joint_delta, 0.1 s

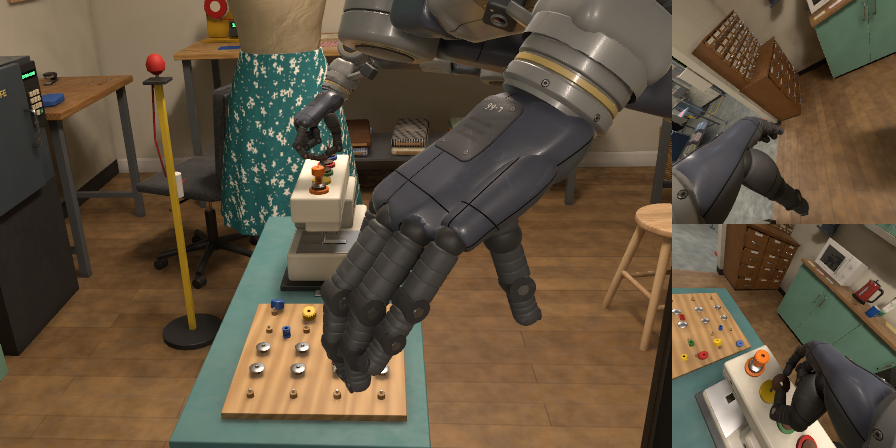R joints 85 72 -78 64 101 -72 -49, 459 -510 250, -6 12 -99, 91 41 0, 13, tips 18 27 107, 19 65 109, 7 45 63, -10 42 56, -22 42 51. L joints -3 106 73 106 -72 -99 -83, 379 469 451, 0 0 -100, -96 -29 0, 96, tips 15 12 123, 21 -106 124, 4 -106 125, -13 -107 122, -28 -104 102. Torso joints 672. Base. Camera 437 805 661, 0 -92 -39, -100 2 -4

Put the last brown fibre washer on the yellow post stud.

R498499500496500499496487t500510496i501490495m500499501r500500501l500500500
